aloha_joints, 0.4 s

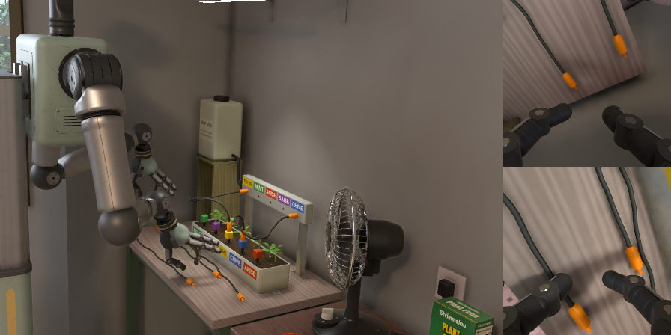R joints 2 22 -62 105 38 -68 49, 409 -59 49, 47 2 -88, 82 -36 44, 26, tips 0 -22 145, 23 102 129, 0 21 147, -23 102 129. L joints -8 3 14 119 -6 -103 -42, 426 360 164, 14 14 -98, -83 56 -3, 26, tips 0 23 145, 23 -103 129, 0 -21 146, -23 -103 129. Torso joints 918. Base. Camera -318 -1597 751, 51 83 -22, 86 -51 5
[-0.132, 0.056, 0.245, 2.080, -0.099, -1.797, -0.727, 0.21, 0.000, 0.023, 0.145, 0.023, -0.103, 0.129, 0.000, -0.021, 0.146, -0.023, -0.103, 0.129, 0.031, 0.390, -1.086, 1.826, 0.657, -1.184, 0.859, 0.20, 0.000, -0.022, 0.145, 0.023, 0.102, 0.129, 0.000, 0.021, 0.147, -0.023, 0.102, 0.129, 0.918, 0.000, 0.000, 0.000]

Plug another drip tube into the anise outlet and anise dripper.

[-0.183, 0.051, 0.243, 1.897, -0.034, -1.723, -0.590, 0.21, 0.000, 0.023, 0.145, 0.023, -0.102, 0.130, 0.000, -0.021, 0.146, -0.023, -0.103, 0.129, -0.063, 0.329, -0.814, 1.877, 0.296, -1.376, 0.699, 0.21, 0.000, -0.022, 0.145, 0.023, 0.102, 0.129, 0.000, 0.021, 0.147, -0.023, 0.102, 0.129, 0.918, 0.000, 0.000, 0.000]
